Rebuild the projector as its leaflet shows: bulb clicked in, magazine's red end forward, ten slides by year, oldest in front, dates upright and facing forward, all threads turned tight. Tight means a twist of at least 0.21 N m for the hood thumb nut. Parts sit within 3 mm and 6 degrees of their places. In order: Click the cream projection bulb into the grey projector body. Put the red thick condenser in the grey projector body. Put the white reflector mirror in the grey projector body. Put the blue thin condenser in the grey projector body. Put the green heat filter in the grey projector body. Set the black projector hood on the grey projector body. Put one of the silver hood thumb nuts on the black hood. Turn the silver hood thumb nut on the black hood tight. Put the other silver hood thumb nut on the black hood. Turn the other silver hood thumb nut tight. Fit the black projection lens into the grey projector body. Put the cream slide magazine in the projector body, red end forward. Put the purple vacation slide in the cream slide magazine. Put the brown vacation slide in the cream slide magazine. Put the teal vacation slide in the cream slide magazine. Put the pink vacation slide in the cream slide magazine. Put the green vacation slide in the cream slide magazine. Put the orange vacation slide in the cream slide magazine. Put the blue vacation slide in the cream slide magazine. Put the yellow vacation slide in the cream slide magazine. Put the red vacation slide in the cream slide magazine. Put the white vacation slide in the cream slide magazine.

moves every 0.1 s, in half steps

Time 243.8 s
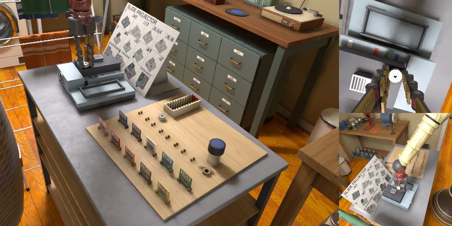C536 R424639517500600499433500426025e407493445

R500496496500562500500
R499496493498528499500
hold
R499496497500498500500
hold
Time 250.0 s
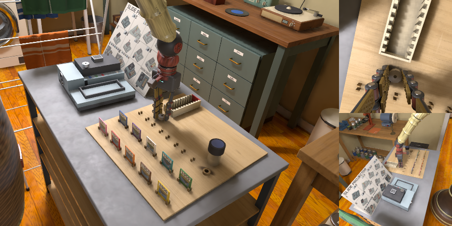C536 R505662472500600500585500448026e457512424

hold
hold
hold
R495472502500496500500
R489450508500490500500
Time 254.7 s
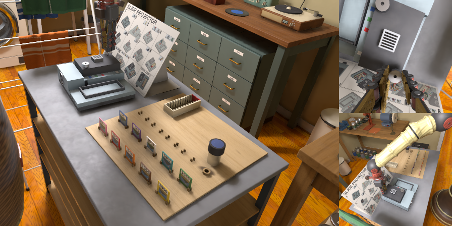C536 R441633548500600500417500555025e414517457

R500502496
R500504496
R498506495
R498506495
R498504495
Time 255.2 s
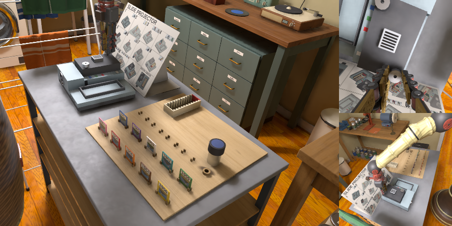C536 R441636548500600500417500555025e414518457

R499504497
R499504497
R499504497
hold
hold
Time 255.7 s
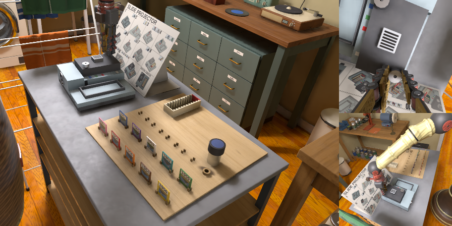C536 R441637548500600500417500555025e414520457

R498496495500548500500
R498496495502598501500
R498496495502624501500
R498496495500624500500
R498496495500624500500
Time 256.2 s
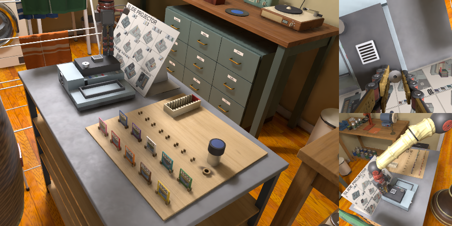C536 R441637548501600500479500598025e414519457

R498496495502626501500
R498496495502626501500
R498496495502626501500
R496496494502624501500
R496496494502624501500
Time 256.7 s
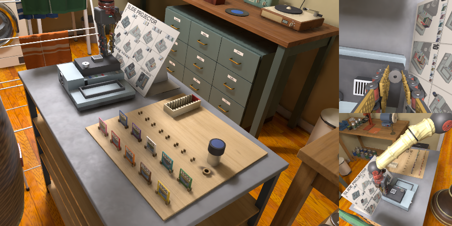C536 R441637549501600500572500570025e414519457

R496496494502626501500
R495496496502626501500
R495496496502626501500
R495496496502624501500
R495496496502624501500
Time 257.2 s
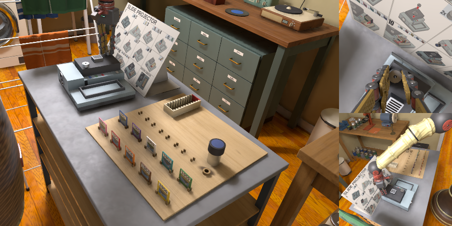C536 R441638548501600500590499456025e414519457

R495496496501626503500
R495496496501626503500
R495496496502624501500
R496496498502624501500
R496496498502626501500
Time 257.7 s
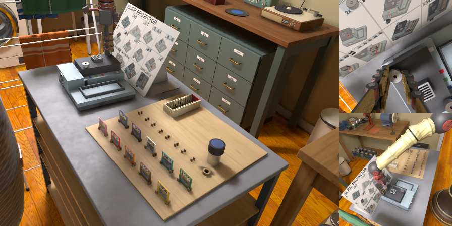C536 R441638548501600500500500400025e414519457

R496496498502626501500
R496496498502616501511
R497496496502576501500
hold
hold
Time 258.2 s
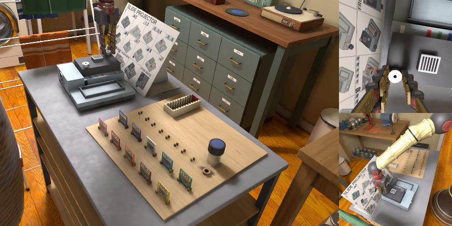C536 R441638548500600499429500430027e414520458

hold
hold
R500496496502492501500
R499496497502450501500
R499496497500406500500
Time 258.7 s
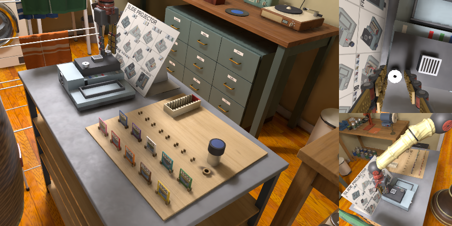C536 R441638548500600500439500421036e415519457

R499494497501380498500
R498494495501376498500
R498494495500374500500
R498496495498374499500
R500496496498376499500
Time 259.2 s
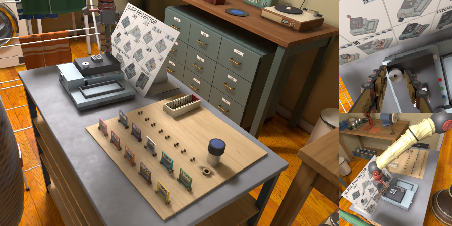C536 R441638548500600500543500410036e415519457

R499496497500376500500
R499494497500376500500
R500496496500374500500
R498496495500374500500
R498496495500376500500
